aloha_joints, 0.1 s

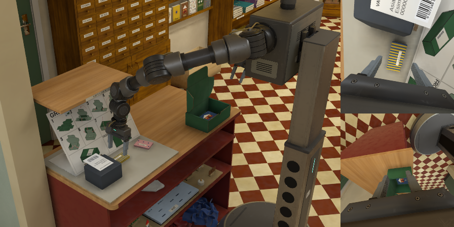R joints 68 59 -102 123 -43 -18 50, 389 -244 163, 13 41 -90, -99 1 -13, 46. L joints 75 44 -123 53 -49 7 17, 542 558 74, 2 12 -99, 100 -2 2, 80. Torso joints 907. Base. Camera -655 1751 1213, 52 -69 -50, -80 -60 0
[1.305, 0.762, -2.139, 0.928, -0.848, 0.130, 0.302, 0.73, 1.179, 1.023, -1.775, 2.144, -0.752, -0.323, 0.864, 0.42, 0.907, 0.000, 0.000, 0.000]

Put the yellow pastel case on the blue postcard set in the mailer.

[1.239, 0.719, -2.136, 0.837, -0.806, 0.158, 0.290, 0.61, 1.178, 1.024, -1.775, 2.144, -0.751, -0.323, 0.863, 0.42, 0.907, 0.000, 0.000, 0.000]
